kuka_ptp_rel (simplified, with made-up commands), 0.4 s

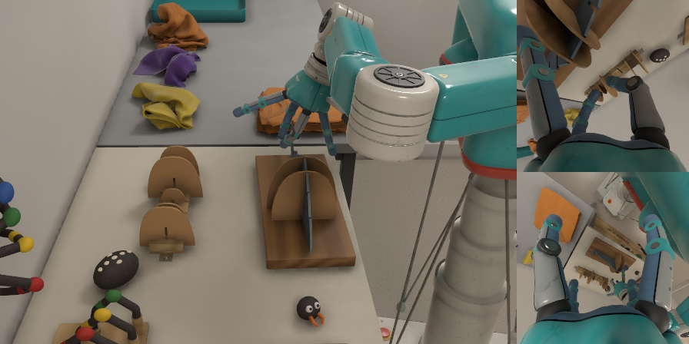R joints 122 47 -55 109 135 -104 11, 248 -80 440, 0 0 -100, 0 100 0, 126, tips 0 -73 123, 72 0 123, 0 72 123, -72 0 123. L joints 79 62 -67 128 69 -92 5, 441 220 188, 41 10 -91, -23 97 0, 17, tips 0 15 123, 94 0 111, 0 -15 123, -95 0 109. Torso joints 428. Camera 333 1101 682, 15 -83 -54, -98 -18 1

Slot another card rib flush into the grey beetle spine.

L: PTP_REL {A1 1.74, A2 -8.83, A3 -1.03, A4 -23.45, A5 0.64, A6 4.20, A7 -15.12}
L: GRIP(17.0)
L: SET_index({index_x 0.4, index_y 0.0, index_z -1.2})
